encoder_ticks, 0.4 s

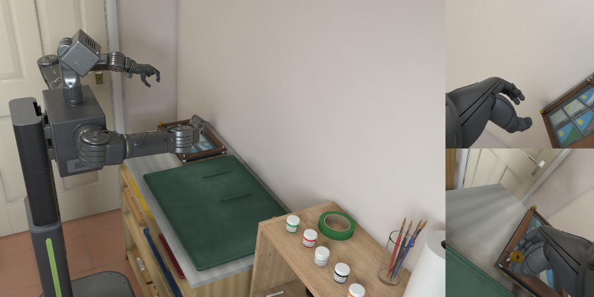R joints 82 -3 -106 56 120 -44 -46, 526 155 916, -1 -1 -100, -1 100 -1, 18, tips 13 23 105, 20 53 105, 5 54 105, -8 36 47, -18 35 42. L joints 91 101 -80 133 54 -52 50, 461 392 1158, 42 4 -91, -90 -8 -42, 33, tips 13 -16 104, 20 -62 106, 5 -62 105, -8 -34 56, -18 -33 50. Torso joints 768. Base. Camera -133 -1462 2000, 40 75 -52, 90 -43 6
2986,2017,840,2684,3409,1552,1523,18,13,23,105,20,53,105,5,54,105,-8,36,47,-18,35,42,3088,3200,1138,3565,2661,1460,2622,33,13,-16,104,20,-62,106,5,-62,105,-8,-34,56,-18,-33,50,768,0,0,2048

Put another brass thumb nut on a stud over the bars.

2964,2006,861,2665,3383,1546,1518,4,14,36,101,19,47,104,5,48,103,-8,35,47,-18,35,43,3087,3201,1136,3565,2659,1463,2623,33,13,-16,104,20,-62,106,5,-62,105,-8,-34,56,-17,-33,50,769,0,0,2048
